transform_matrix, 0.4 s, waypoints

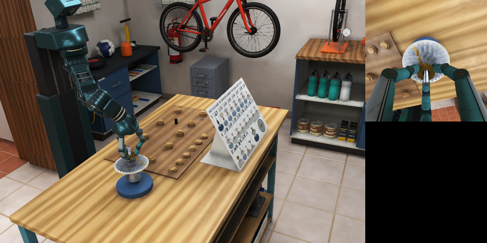R 636 -256 169, 0 0 -100, -67 -74 0, 36, tips 0 -26 153, 23 13 153, -23 13 153. Base. Camera 1486 -1037 849, -53 72 -45, 82 57 -7
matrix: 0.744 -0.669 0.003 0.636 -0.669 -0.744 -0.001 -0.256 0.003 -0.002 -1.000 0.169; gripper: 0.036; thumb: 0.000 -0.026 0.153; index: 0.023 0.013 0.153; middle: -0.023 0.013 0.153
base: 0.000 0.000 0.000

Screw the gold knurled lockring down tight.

matrix: 0.735 -0.678 0.000 0.637 -0.678 -0.735 -0.002 -0.256 0.002 0.001 -1.000 0.166; gripper: 0.009; thumb: 0.000 -0.006 0.143; index: -0.001 -0.001 0.139; middle: 0.001 -0.001 0.139
